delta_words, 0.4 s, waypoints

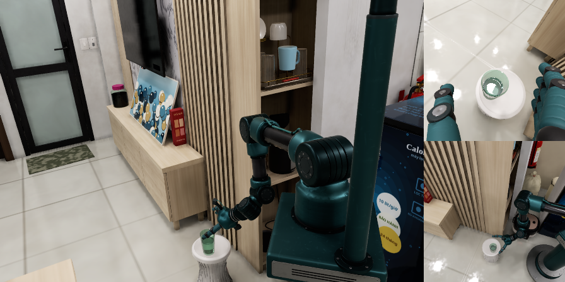R -63 981 1316, -65 61 45, 45 -16 88, 126, tips 0 -76 145, 35 74 147, 12 74 147, -12 74 147, -35 74 147. Camera 1435, -3 39 92, 100 7 0

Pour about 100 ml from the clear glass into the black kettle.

R right 12 down 32 near 2 tipnear 6 cw 9 tipleft 7t500500500i500500500m500500500r500500500l500500500
